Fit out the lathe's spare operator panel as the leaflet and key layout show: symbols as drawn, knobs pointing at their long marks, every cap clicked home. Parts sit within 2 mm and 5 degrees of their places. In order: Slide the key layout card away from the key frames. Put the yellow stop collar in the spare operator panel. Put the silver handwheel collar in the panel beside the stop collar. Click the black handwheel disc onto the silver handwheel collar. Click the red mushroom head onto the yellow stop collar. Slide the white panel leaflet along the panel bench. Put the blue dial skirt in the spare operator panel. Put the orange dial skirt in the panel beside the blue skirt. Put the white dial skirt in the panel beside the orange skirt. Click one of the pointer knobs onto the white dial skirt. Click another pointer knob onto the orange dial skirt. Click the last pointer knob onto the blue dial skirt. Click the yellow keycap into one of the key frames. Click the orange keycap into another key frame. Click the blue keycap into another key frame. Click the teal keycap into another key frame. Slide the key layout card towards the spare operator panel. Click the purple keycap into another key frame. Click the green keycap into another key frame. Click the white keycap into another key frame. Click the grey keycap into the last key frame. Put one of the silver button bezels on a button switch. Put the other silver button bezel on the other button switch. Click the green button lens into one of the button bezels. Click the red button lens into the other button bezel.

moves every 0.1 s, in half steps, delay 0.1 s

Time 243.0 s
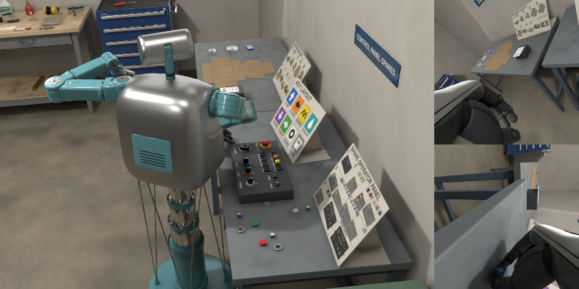C531 R500817779571571500500500600007t515530624i516560626m506543574e516743717 L376741790499600500456500410008t515465625i524442625m506441626e312702721

Rt501509498i501491497m500500497
Rt501511497i501491497
R500494500m500500497
R500484500t501511497i502490497m500500497
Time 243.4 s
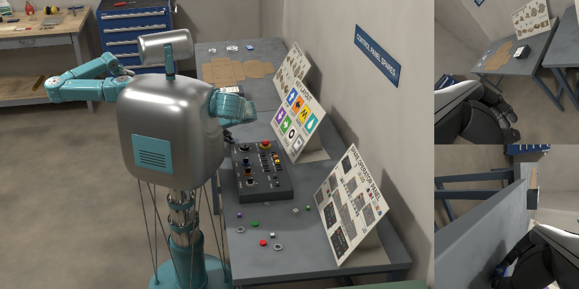C531 R500817779571571500500500600006t515531624i516559625m506544572e516743717 L376741791499600500456500410008t515465625i524442625m506441626e312702721

R502482500500500508500m500500497
R504486501501500523500m500500497
R506490501500500533500
R506492500500500535500m500500497
